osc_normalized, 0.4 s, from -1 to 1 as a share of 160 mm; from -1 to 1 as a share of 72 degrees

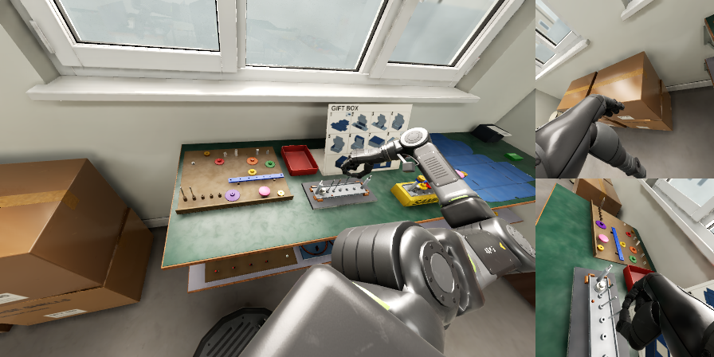R 196 -646 101, 7 4 -100, 91 40 8, 0, tips 18 38 105, 19 52 107, 7 45 63, -10 43 56, -22 42 51. L 450 241 249, 0 0 -100, -100 0 0, 96, tips 15 12 123, 21 -106 124, 4 -106 125, -13 -107 122, -28 -104 102. Base. Head -46 41. Camera 120 -62 559, 42 -54 -73, -71 -70 10

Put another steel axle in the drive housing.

[0.007, 0.011, -0.006, 0.000, 0.000, 0.000, 1.00, 0.000, 0.000, 0.000, 0.000, 0.000, 0.000, 0.000, 0.000, 0.000, 0.000, 0.000, 0.000, 0.000, 0.000, 0.000, 0.000, 0.000, 0.000, 0.000, 0.000, 0.000, -1.00, 0.000, 0.000, 0.000, 0.000, 0.000, 0.000, 0.000, 0.000, 0.000, 0.000, 0.000, 0.000, 0.000, 0.000, 0.000, 0.000, 0.000, 0.000, 0.000, 0.000]
